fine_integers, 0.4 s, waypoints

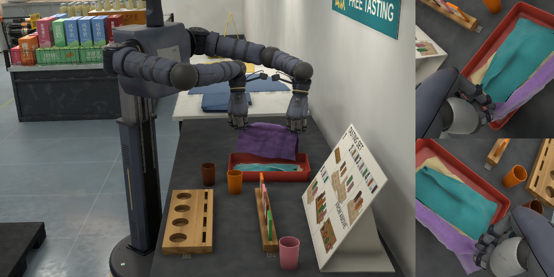R 427 76 158, -16 30 -94, 55 -76 -34, 0, tips 16 36 124, 21 51 126, 6 47 117, -12 52 122, -28 54 109. L 595 161 153, -15 31 -94, -27 90 34, 0, tips 13 -43 124, 23 -53 126, 5 -53 114, -12 -58 122, -28 -60 109. Base. Camera 1511 -1399 785, -61 71 -35, 77 64 -4
42667,7552,15769,-26649,-8460,815,0,1567,3632,12392,2074,5084,12569,615,4735,11702,-1246,5236,12188,-2800,5412,10925,59530,16066,15277,4556,-29587,-5048,0,1331,-4288,12400,2252,-5340,12642,501,-5306,11428,-1215,-5802,12183,-2805,-6026,10921,0,0,0

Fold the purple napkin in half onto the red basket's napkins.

41606,9356,15469,-26909,-7292,569,0,1655,5214,11839,1976,3949,12113,482,4289,11456,-1248,5273,12190,-2791,5409,10926,59216,16298,15161,3199,-29909,-5138,12,1696,-6038,11695,2017,-4089,12163,484,-4810,11170,-1217,-5797,12185,-2797,-6083,10923,0,0,-2
